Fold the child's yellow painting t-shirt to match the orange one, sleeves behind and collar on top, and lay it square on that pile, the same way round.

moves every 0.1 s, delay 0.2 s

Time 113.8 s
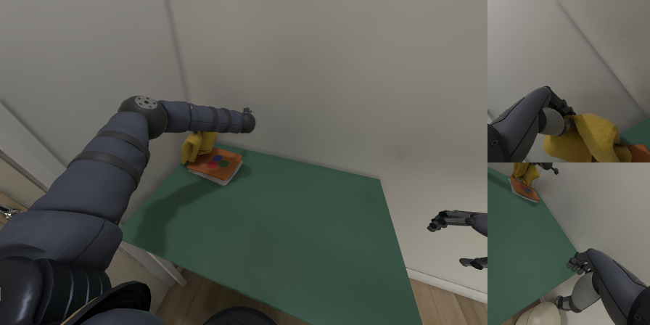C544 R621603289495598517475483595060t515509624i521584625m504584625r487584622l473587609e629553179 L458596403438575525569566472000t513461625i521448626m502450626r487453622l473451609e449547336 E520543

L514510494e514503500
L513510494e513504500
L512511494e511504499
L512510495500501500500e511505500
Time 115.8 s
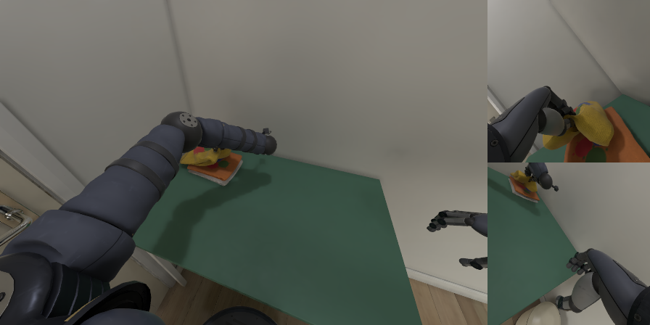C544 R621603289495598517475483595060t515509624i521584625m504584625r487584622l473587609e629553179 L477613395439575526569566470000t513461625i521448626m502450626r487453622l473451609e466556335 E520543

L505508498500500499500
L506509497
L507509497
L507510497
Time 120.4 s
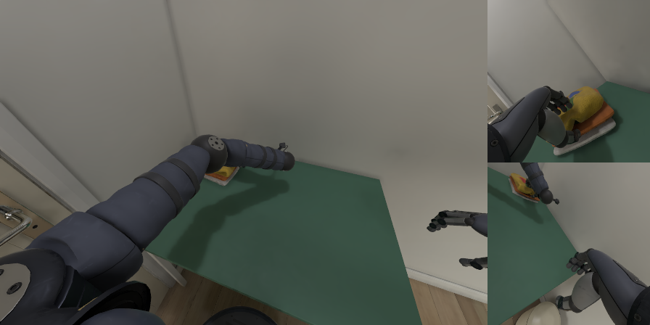C544 R621603289495598517475483595060t515509624i521584625m504584625r487584622l473587609e629553179 L494626388442577527570564469045t515484625i521423626m504423626r487423622l473421609e480567330 E520543

L506499498500500499500
L506500498
L506500497
L505500497
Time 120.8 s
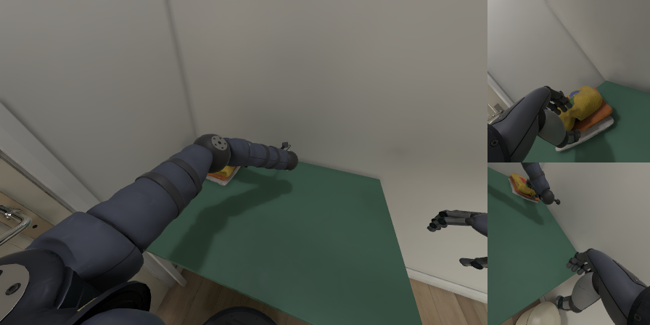C544 R621603289495598517475483595060t515509624i521584625m504584625r487584622l473587609e629553179 L497625387443578526571563468045t515484625i521423626m504423626r487423622l473421609e482567329 E520543

L505499497499500499500e506497499
L504499498e505497499
L503499499e504498499
L503498498500500499500
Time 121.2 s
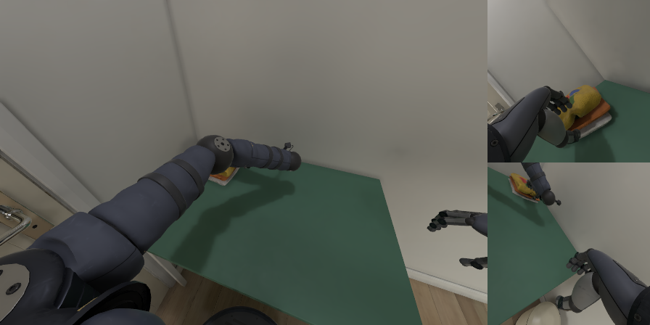C544 R621603289495598517475483595060t515509624i521584625m504584625r487584622l473587609e629553179 L499625385444579525572562468045t515484625i521423626m504423626r487423622l473421609e484566328 E520543

L503494497499501498500
L503491496498502496500
L502489495498502495500
L502487495498502495500e491482506
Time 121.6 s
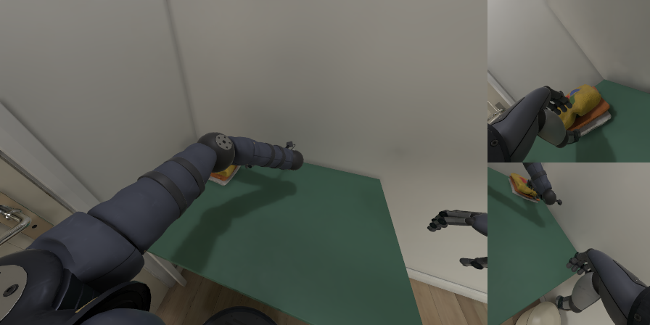C544 R621603289495598517475483595060t515509624i521584625m504584625r487584622l473587609e629553179 L501623384446580525573560466045t515484625i521423626m504423626r487423622l473421609e482563329 E520543

L502487494497503495500e489479505
L502485494497503494500
L502484494497503494500
L500484494496503494500
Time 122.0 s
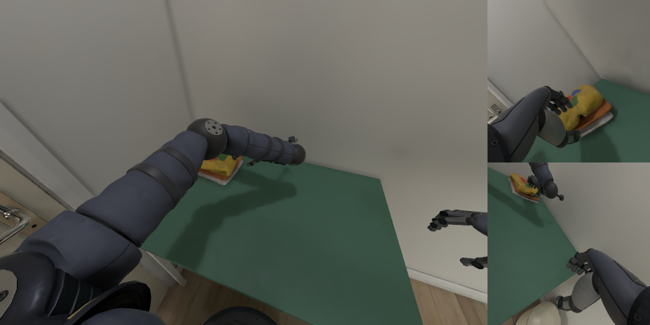C544 R621603289495598517475483595060t515509624i521584625m504584625r487584622l473587609e629553179 L502619382453585524575553461045t515484625i521423626m504423626r487423622l473421609e477555332 E520543

L499482494496503493500
L498482494496504493500
L496482494496505494500
L495481494495505494500e480478501
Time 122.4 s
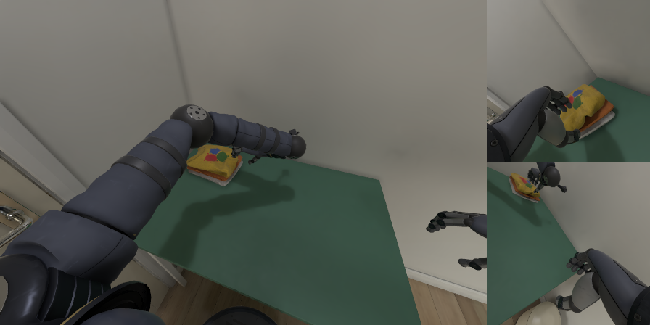C544 R621604289495598517475483595060t515509624i521584625m504584625r487584622l473587609e629553179 L503612379463590521578543455045t515484625i521423626m504423626r487423622l473421609e469548334 E520543

L495481495495504493500e481472498
L495481495496504494500e483473497
L495481495496505494500e483473496
L494483495495505494500e482477496
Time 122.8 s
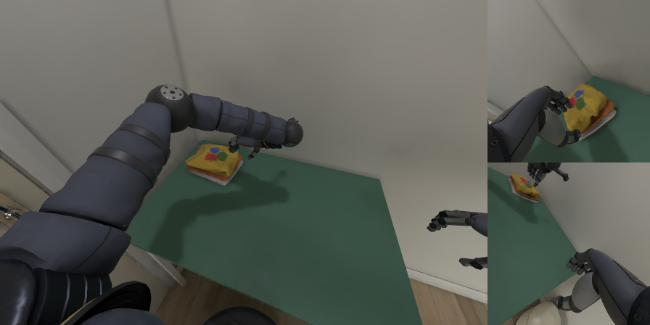C544 R621603289495598517475483595060t515509624i521584625m504584625r487584622l473587609e629553179 L501603376474595518578532446045t515484625i521423626m504423626r487423622l473421609e460537334 E520543

L493484496495504494500
L493485496496503495500
L492485497497503495500
L493487497497504496500
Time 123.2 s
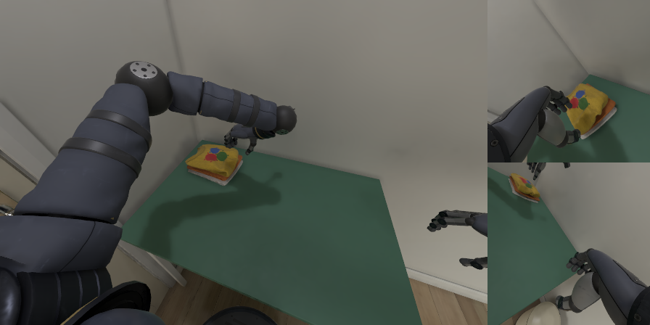C544 R621603289495598517475483595060t515509624i521584625m504584625r487584622l473587609e629553179 L499596374483598513577521439045t515484625i521423626m504423626r487423622l473421609e452529333 E520543

L493488497497504496500
L494490498497503497500
L494491499498502497500
L496494499
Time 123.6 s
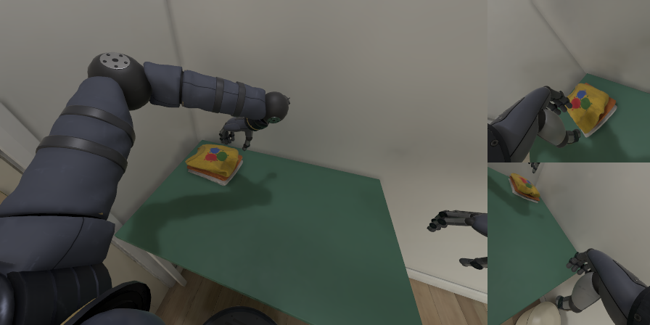C544 R621603289495598517475483595060t515509624i521584625m504584625r487584622l473587609e629553179 L496590373490599509574513434045t515484625i521423626m504423626r487423622l473421609e444526332 E520543

hold
hold
hold
hold
